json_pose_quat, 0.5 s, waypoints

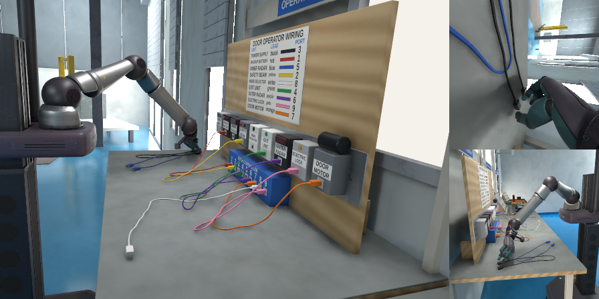R 628 453 24, 67 29 -69, -40 92 0, 16, tips 15 25 125, 15 68 125, 7 43 75, -10 40 66, -22 39 60. Base. Camera 228 -1167 392, 32 93 -21, 95 -31 6
{"arm": {"position": [0.628, 0.453, 0.024], "rotation": [0.387, -0.188, 0.899, 0.079], "gripper": 0.016, "thumb": [0.015, 0.025, 0.125], "index": [0.015, 0.068, 0.125], "middle": [0.007, 0.043, 0.075], "ring": [-0.010, 0.040, 0.066], "little": [-0.022, 0.039, 0.060]}, "base": [0.000, 0.000, 0.000]}

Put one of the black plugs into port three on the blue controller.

{"arm": {"position": [0.630, 0.455, 0.013], "rotation": [0.388, -0.188, 0.899, 0.079], "index": [0.015, 0.069, 0.125], "middle": [0.006, 0.043, 0.075], "little": [-0.021, 0.039, 0.060]}}
